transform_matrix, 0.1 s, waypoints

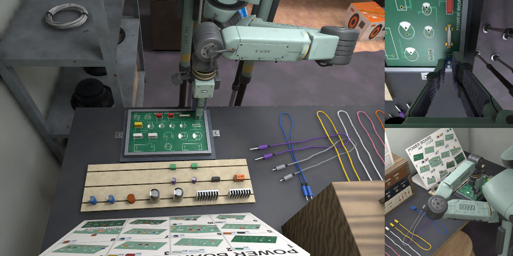R 509 -24 58, 0 0 -100, -97 -25 0, 11. Base. Camera 1051 11 694, -59 -5 -81, -18 98 6
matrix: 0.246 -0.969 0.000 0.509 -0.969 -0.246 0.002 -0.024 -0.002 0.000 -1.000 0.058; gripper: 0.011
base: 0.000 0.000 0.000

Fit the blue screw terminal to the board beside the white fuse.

matrix: 0.254 -0.967 0.001 0.508 -0.967 -0.254 0.003 -0.024 -0.002 -0.002 -1.000 0.055; gripper: 0.000
base: 0.001 0.000 0.000
